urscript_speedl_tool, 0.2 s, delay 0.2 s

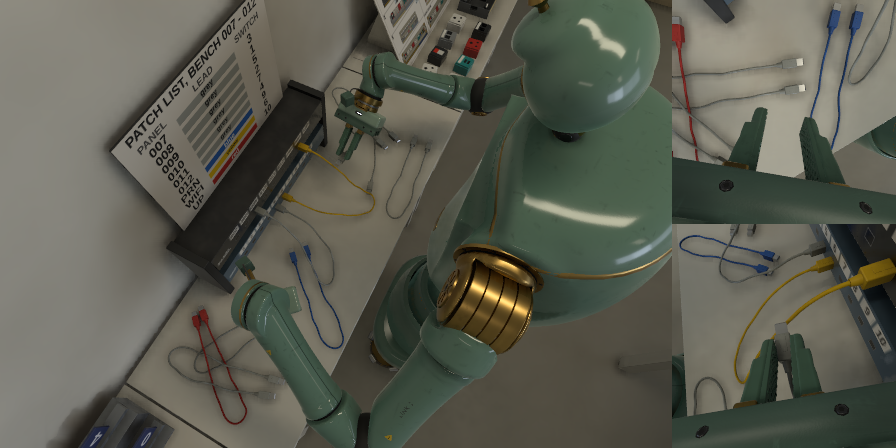R 6 844 574, -40 71 -58, -83 -2 56, 14. L -143 822 183, -7 97 23, 96 1 29, 33. Base. Camera 998, -2 91 41, 100 2 0

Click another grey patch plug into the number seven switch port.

speedl(in_tool([0.067, 0.002, 0.010, -0.48, -0.02, 0.49]), a=5) # right
rq_move(255) # right
speedl(in_tool([0.000, 0.000, 0.000, 0.00, 0.00, 0.00]), a=5) # left
rq_move(179) # left
set_base([0.000, 0.000, 0.00])
